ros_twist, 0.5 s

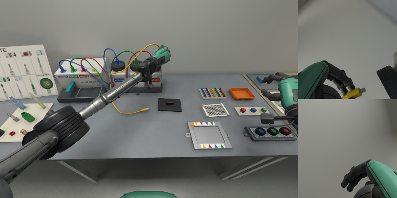R 467 -449 255, 80 -17 -57, 56 -12 82, 22, tips 15 28 124, 24 65 125, 7 65 125, -10 40 66, -21 39 60. L 742 -55 256, 99 14 -8, -15 98 -12, 8, tips 15 -35 124, 25 -58 125, 6 -58 125, -10 -42 56, -22 -42 51. Base. Head 0 43. Camera 109 0 566, 68 0 -73, 0 -100 0

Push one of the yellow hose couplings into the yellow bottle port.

right_twist: {linear: {x: 0.000, y: 0.000, z: 0.000}, angular: {x: 0.00, y: 0.00, z: 0.00}}
right_gripper: {position: 0.022}
right_thumb: {thumb_x: 0.000, thumb_y: 0.000, thumb_z: 0.000}
right_index: {index_x: 0.000, index_y: 0.000, index_z: 0.000}
right_middle: {middle_x: 0.000, middle_y: 0.000, middle_z: 0.000}
right_ring: {ring_x: 0.000, ring_y: 0.000, ring_z: 0.000}
right_little: {little_x: 0.000, little_y: 0.000, little_z: 0.000}
left_twist: {linear: {x: 0.000, y: 0.000, z: -0.038}, angular: {x: -0.02, y: -0.01, z: 0.01}}
left_gripper: {position: 0.000}
left_thumb: {thumb_x: 0.000, thumb_y: 0.000, thumb_z: 0.000}
left_index: {index_x: 0.000, index_y: 0.000, index_z: 0.000}
left_middle: {middle_x: 0.000, middle_y: 0.000, middle_z: 0.000}
left_ring: {ring_x: 0.000, ring_y: 0.000, ring_z: 0.000}
left_little: {little_x: 0.000, little_y: 0.000, little_z: 0.000}
cmd_vel: {linear: {x: 0.000, y: 0.000}, angular: {z: 0.000}}
head: {pan: 0.00, tilt: 0.00}
